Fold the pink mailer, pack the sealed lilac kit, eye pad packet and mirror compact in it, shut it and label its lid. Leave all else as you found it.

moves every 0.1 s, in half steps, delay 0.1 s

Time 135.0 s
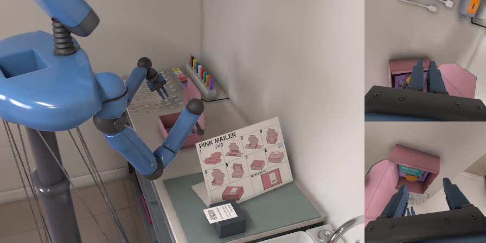C533 R497765653477582553427521435071e464758572 L472768737542590513586456526013e407753672

R500458500e500460502 L500458500e500460500
R500460500e500460500 L500460500e500460500
R500462500e500460500 L500460500e500460500
R500462500e500460500 L500462500e500460500
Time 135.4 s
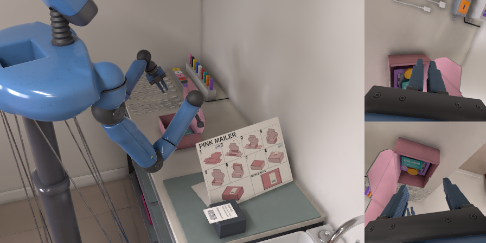C533 R497755653477582553427521435071e464749572 L472759737542590513586456526013e407744672

R500460500e500460500 L500460500e500460500
R500460500e500460500 L500460500e500460500
R500462500e500460500 L500460500e500460498
R500462498e498460498 L498462498e498460498
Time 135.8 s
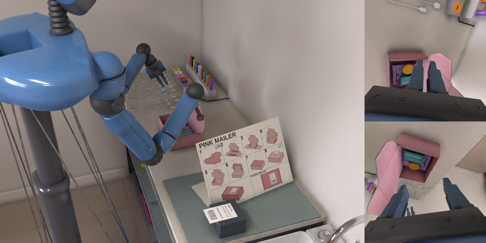C533 R497747654477582553427521435071e464740572 L472750737542590513586456526013e407735673

R500468498e496462496 L498470498e498462496
R500480500e496472496 L500480500e498474496
hold
hold
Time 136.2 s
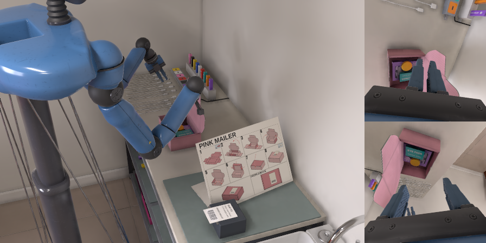C533 R497740653477582553427521435071e464732571 L472743737542590513586456526013e407727672

L500500500
R500498500
hold
B500502499
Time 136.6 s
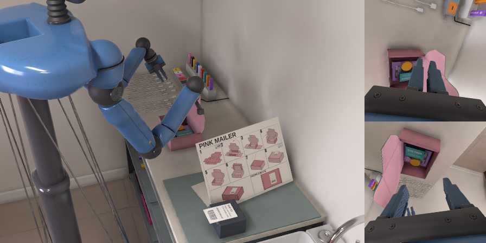C533 R497740654477582553427521435071e464732571 L472743737542590513586456526013e407727672

B500506497
B500513492
B500520487
B499527482
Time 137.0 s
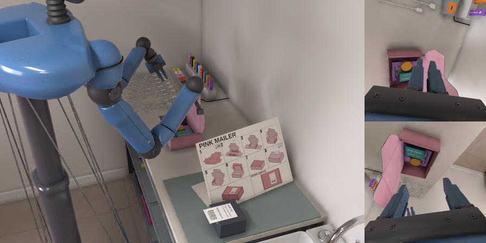C533 R496740654478582553426521436071e462732573 L473743738542590512586456525013e406727674

B499533478
B499540474
B500545471
B500548468
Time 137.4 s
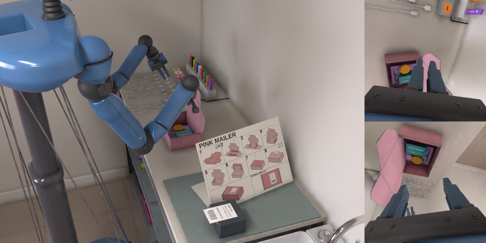C533 R493740659481582555422521441071e454732580 L475743744543590509588456519013e405727685

B500551465
B499554464
B499555464
B500556463
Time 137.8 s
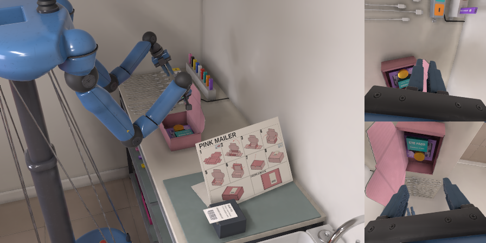C533 R490740667487582556416521450071e442732592 L481743754543590505589456510013e404727702

B500555463
B500553465
B499550467
B499546470
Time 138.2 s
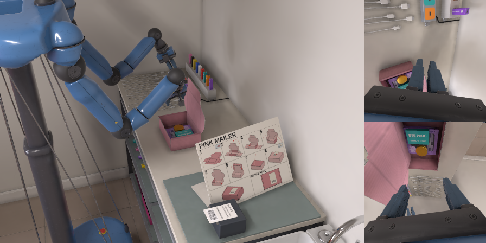C533 R486740677494582557411521459071e431732607 L487743764544590500590456500013e406727720

B500541472
B500536476
B499530480
B499523484
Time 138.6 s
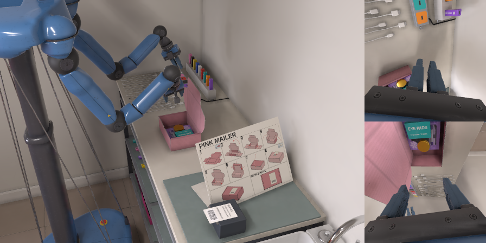C533 R485740684499582557408521467071e424732619 L493743771544590496590456492013e408727734

B500516489
B500509494
hold
hold
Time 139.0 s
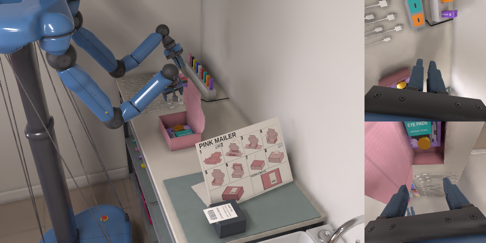C533 R484740687501582557407521470071e421732625 L496743773543590494589456489013e409727740

hold
hold
hold
hold
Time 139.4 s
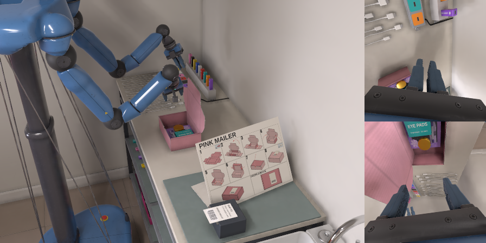C533 R484740686501582558407521471071e421732624 L496743772543590495589456489013e410727740

R514514478496500500475 L501512490490498501532
R530528448494502501500 L501524474478494505500
R546540426490502503500 L501536460469492508500
R554550411489502505500 L502542449463492510500
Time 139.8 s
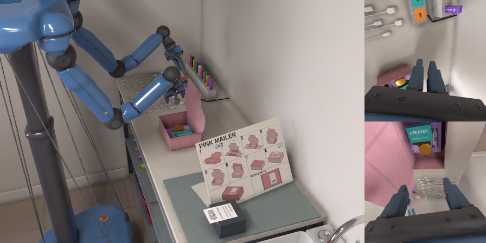C533 R487743681501583556407520471071e421732623 L496746770542590488590457495013e409728740

R555554407489502509500 L500546450459490515500
R556552409489502511500 L500544452456488517500
R558550415488500516500 L499542454456488519500
R564548430490500517500 L499540456458488521500
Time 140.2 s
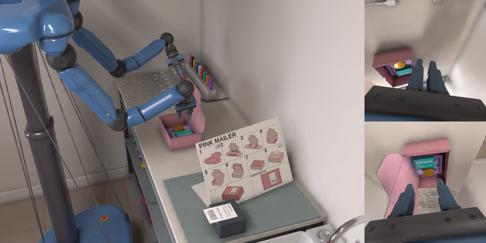C533 R499755661495587549405511470046e428730617 L496756759534587464594468514020e410727741

R582534478495500509500 L499536458461490525500
R592518527 L501532456463490525500
R572504562496500502500 L507522453472492519500
R539498576497500506500 L508514451482494514500
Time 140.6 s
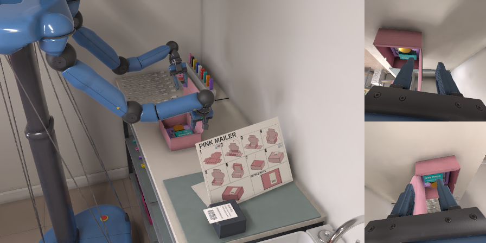C533 R517763655487588546405502469046e445717617 L496764749523577441596492528045e414724743

R510496571 L509504457491498507500
R491496557 L508500465
R488496534 L503498477
hold
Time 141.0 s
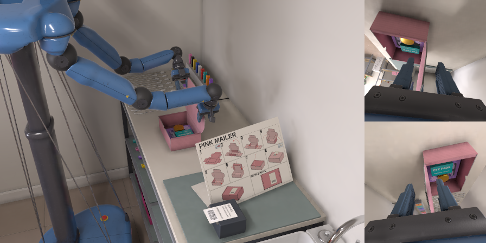C533 R521763669484588544405498469046e452708624 L498766740519573435595502530045e416723740

hold
hold
hold
hold
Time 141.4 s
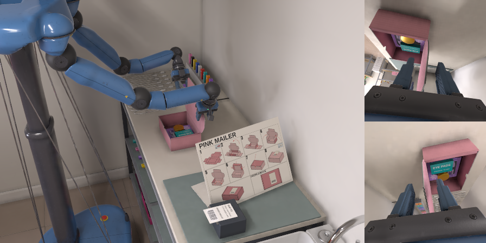C533 R520763671485588544405499469046e452708625 L498766738520573435595501530045e416723740

R498500500500500500461 L500498500498500500460
L498498500500500500460
L498498500500500500460
hold
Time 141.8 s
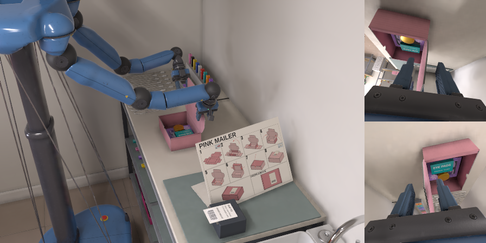C533 R520763671485588544405499469046e452708625 L498766739520573435595502530045e416723740

L502500500500500500460
hold
hold
L498498500
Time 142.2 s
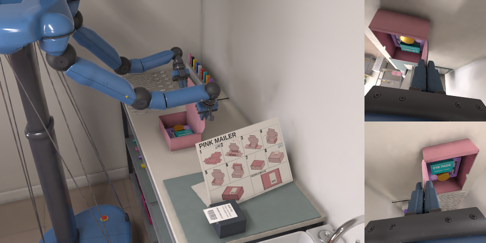C533 R520763671485588544405499469007e452708625 L499766739520573435595502530007e416723740

R494500497502508496497 L494500497502492496500
R485502490503522490500 L485500490503480488500
R472504483506534485500 L474502485504470481500
R464506484512544480500 L467506480503458477500
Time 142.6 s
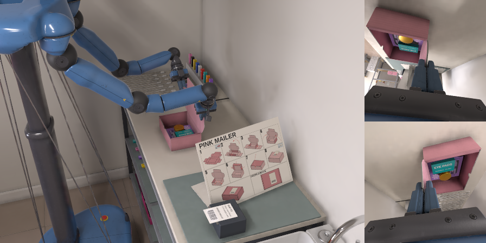C533 R519763670491588546403503477007e446715624 L497766738527573437593497537006e410728737

R460508487515552476500 L463508480501448474500
R463510492516558482500 L465510478497442476500
R470510498517562490500 L473510479494440481500
R478508505516564496500 L482508480490438487500
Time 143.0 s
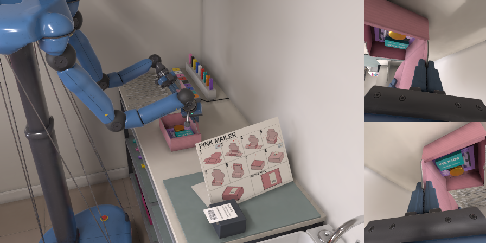C533 R511764667524582551403518515007e422733618 L490768734560566454571483568006e385740724

R483506508514562502500 L487508479487438493500
R487504510513550505500 L494504483489448495500
R491504509510536503500 L496502486491462495500
R493504509508532503500 L499502488494468497500
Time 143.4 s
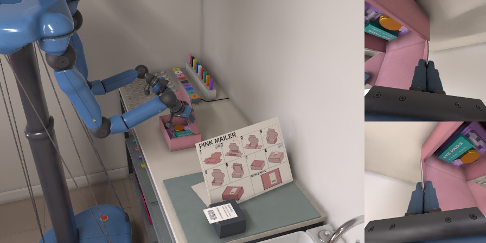C533 R507765668546577544419515557007e407739616 L487769730579558480534486593006e366742714

R493504509508530503500 L499502488494468497500
R493504509508530501500 L499504488494470497500
R491504509508530499500 L498504486493470495500
R491506509510530499500 L498504486493468495500
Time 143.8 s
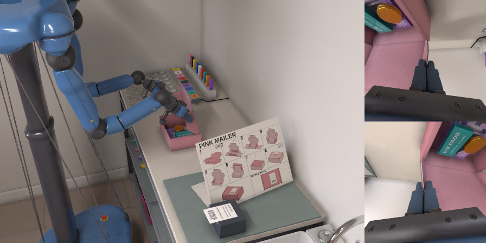C533 R505765670555575537436510576007e402740616 L486769727583556496511490599006e359742713

R491506509510528497500 L499504488495470495500
R491506509510528497500 L499504488495472493500
R491506509510526499500 L501504488493472493500
R493506509510524499500 L501504490493474495500
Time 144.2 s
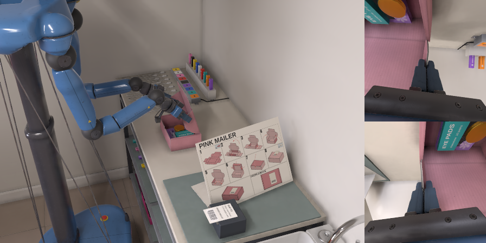C533 R504766671564572528455505589007e398740616 L485770724585551513487495599006e356741714

R493506509510524497500 L499504490495474495500
R489508505509522493500 L497506490497476490500
R486512504511518489500 L493508493498480484500
R484516500512512482500 L489512493501488478500
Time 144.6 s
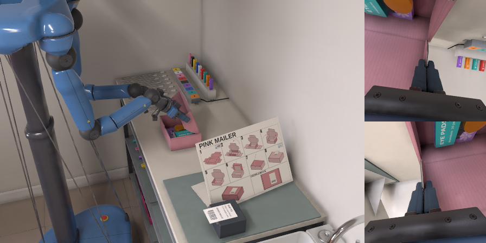C533 R502767672571568521472500596007e395741616 L485771722584547528469501595006e356742716

R481520496512506478500 L487516493505494475500
R481518496508502479500 L487516495506498479500
R485516496506500483500 L490514497506500483500
R490516497504498483500 L492512499506500483500
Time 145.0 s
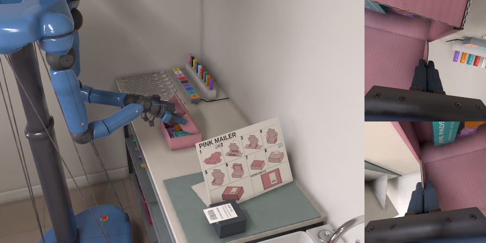C533 R498770672581554521477496597007e387742611 L482774721589531533464504593006e353741717

R491516495504498483500 L494514499506500483500
R491516495504498483500 L494512501506502485500
R491516495502498486500 L494512501509502487500
R491516495502498486500 L494512501509502487500
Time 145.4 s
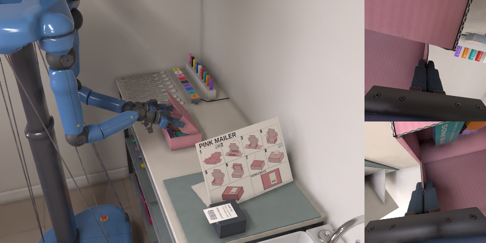C533 R496773671588542524475497597007e382742607 L481777720593517533466504594006e353741718

R491516495502498486500 L494512501507502487500
R492514497501496490500 L496510500505502489500
R494510499499496492500 L496508500505504493500
R496508498 L498504500504502496500
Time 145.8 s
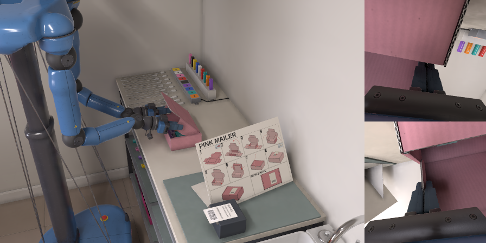C533 R495775670591531527472498596007e380742605 L480780720595506532468503595006e354741717

hold
R498504500500500502500
hold
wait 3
L500500498
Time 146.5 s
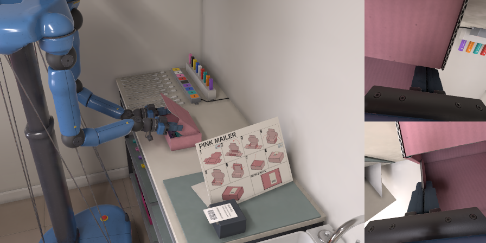C533 R494776670592529528471499596007e380742605 L479780720595504531469502595006e354741717

hold
hold
R500500500500500500500
hold
hold
L500498500
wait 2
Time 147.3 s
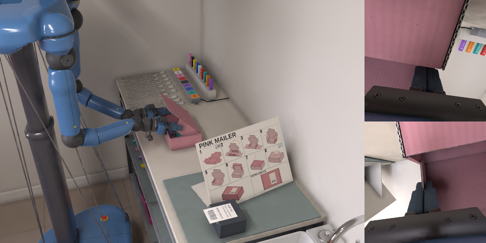C533 R494776670592529528471499596007e379742605 L479780720595504531469502595006e354741717

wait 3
R500500500500500500540
R500500500500500500540
R500500500500500500540
R500500500500500500540
L500500500
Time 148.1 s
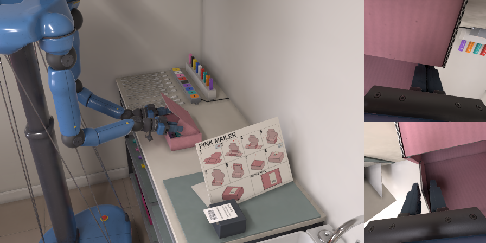C533 R494776670592529528471499596029e379742605 L479780720595504531469502595006e354741717

hold
hold
hold
R485496494
R458488485
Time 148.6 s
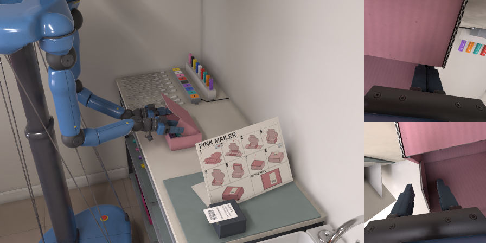C533 R494776670592529528471499596047e379742605 L479780720595504531469502595006e354741717

R435472477488500501500
R428452470468498500500
R434440468454496501500
R446438472446492504500
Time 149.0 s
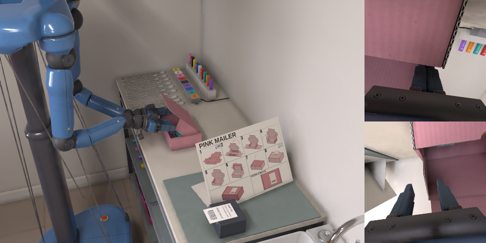C533 R482770666591532525471510595047e371741596 L479780720595504531469502595006e354741717

R459440479445484509500
R466442488447478512500
R474442501447474514500
R482438520448470516500
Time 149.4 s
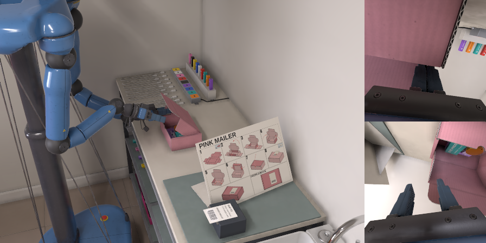C533 R471756661586547519459544580047e368739591 L479780720595504531469502595006e354741717

R495436543448468518500
R512436569450466520500
R524444586452462522500
R529454591454458524500
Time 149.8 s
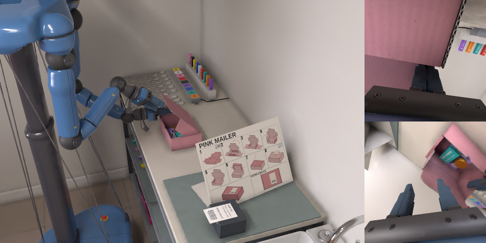C533 R470743669575564517436562546047e381742605 L479780720595504531469502595006e354741717

R532476587459456525500
R536506582463456527500
R535534574467456524500
R534556568473458523500
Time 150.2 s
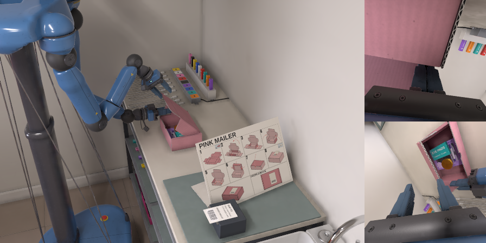C533 R477738689555582514417555502047e403737631 L479780720595504531469502595006e354741717

R520560548480468518500
R494548519491484509500
R476538499498494502500
R473538491
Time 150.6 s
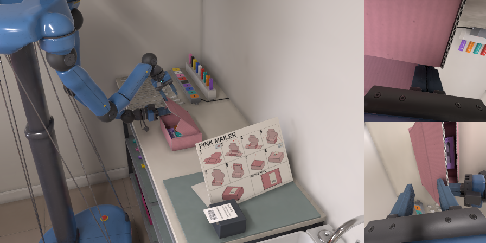C533 R481750699540591512413542474047e410732639 L479780720595503531469502595006e354741717

R477542493
R485546496
R496548498
R504546502
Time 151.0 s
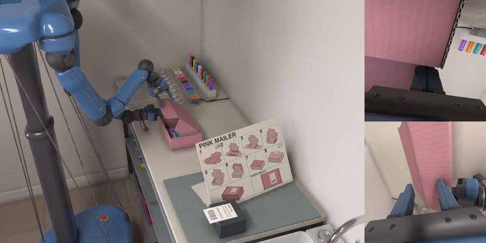C533 R477757698540591512413542473047e406735635 L479781720595503531469502595006e354741717

R506536501
R502520500
hold
hold
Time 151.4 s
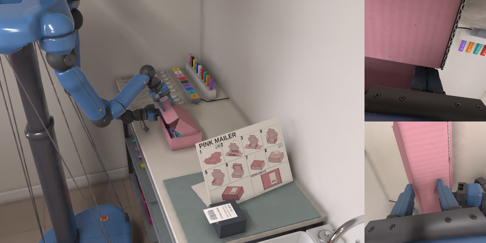C533 R478764698540591512413542473047e405736634 L479781720595504531469502595006e354741717

L500496500500500500514
R498506498
hold
hold
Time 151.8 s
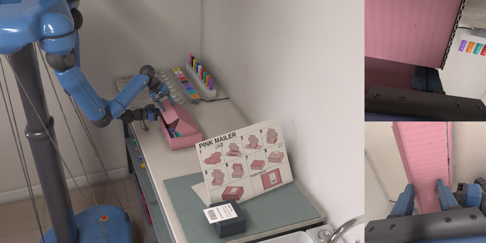C533 R478764698540591512413542473047e405736633 L479780720595504531469501595012e354741717

L494502499
L471500489
L446498484502498502500
L440496501508494513500
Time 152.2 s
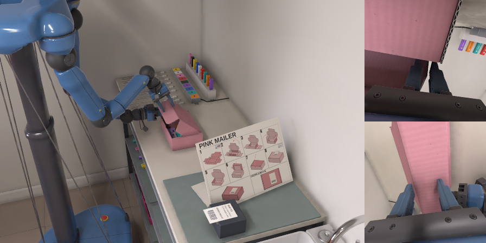C533 R477764698540591512413541473047e405736633 L477780719595504531469502595020e352741718

L448492522513490525500
L468490536516490532500
L485490544516492534500
L491490547514494535500
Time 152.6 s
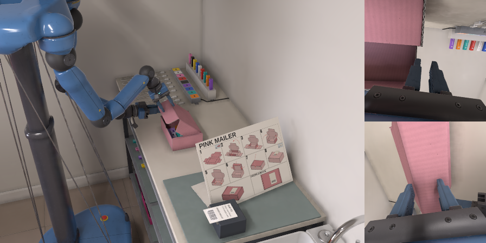C533 R477764698540591512413542473047e405736633 L465779723591516537465488593020e341738722

L491490547512498533500
L491488545511504529500
L491488545513508525500
L493486545514510520500
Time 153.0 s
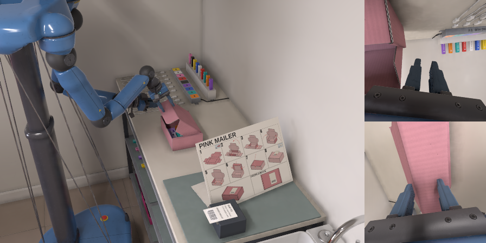C533 R477764698540591512413542473048e405736633 L464776733585534540469471590020e337737718

L499486542514512516500
L504490538514514514500
L512492533514514512500
L519496528514516514500
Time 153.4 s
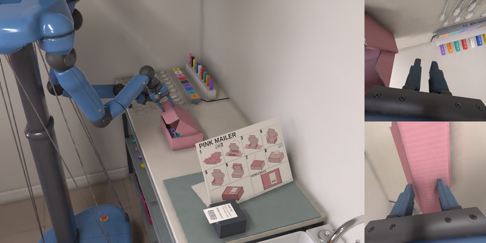C533 R477764698540591512413542473047e405736633 L463773742583541537482458589020e336737710

L529500525514520518500
L552508516515526526500
L575518505516534534500
L594528493514544537500
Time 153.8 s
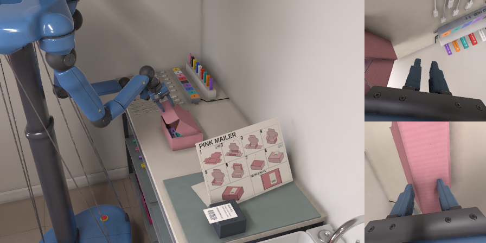C533 R477764698540591512413542473047e405736633 L470773748582549529502447585020e346739708

L605534484508550537500
L604534480504554538500
L596532479502558536500
L586528478496558535500
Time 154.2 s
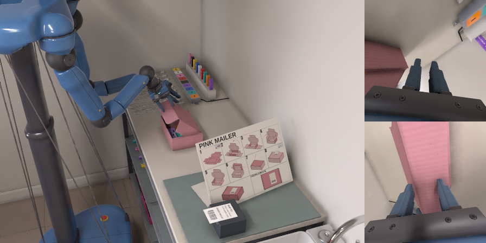C533 R477764698540591512413542473047e405736633 L492780745572570505546448572020e375742717

L576524477490554533500
L559520475485544530500
L545516473483536528500
L537516457485528526500
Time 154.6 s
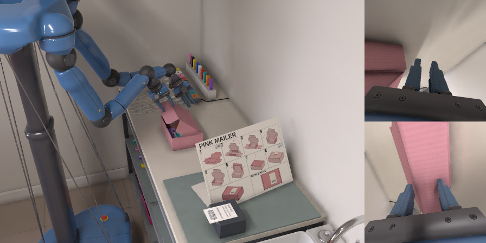C533 R478764698540591512413542473047e405736633 L509786739548584475581467548020e406732728

L538520429490520519500
L533526407493512513500
L521524409
L505518427
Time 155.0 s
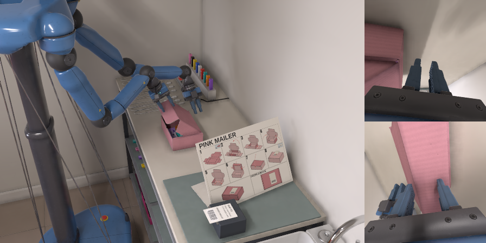C533 R478764698540591512413542473047e405736633 L518791725530587461592484536020e425719729

L485510457
L476502483
hold
hold
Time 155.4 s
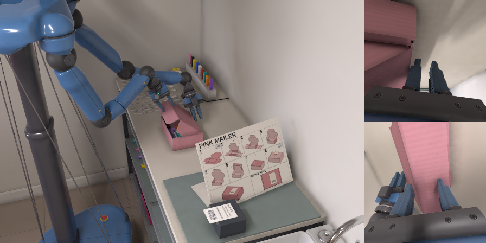C533 R478764698540591512413542473048e405736633 L516793714530587461592485536020e422723724

hold
R511506507
R518512512
R516524512 L498502500
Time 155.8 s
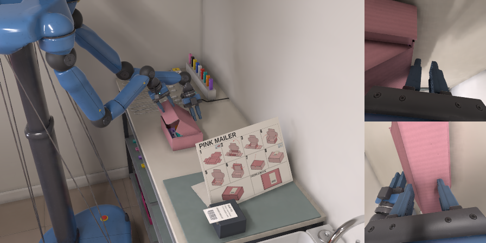C533 R478765698540591512413541473048e405736634 L516793714530587461592485536020e422723724

R511536509
R511538505
R509534505
R508530503
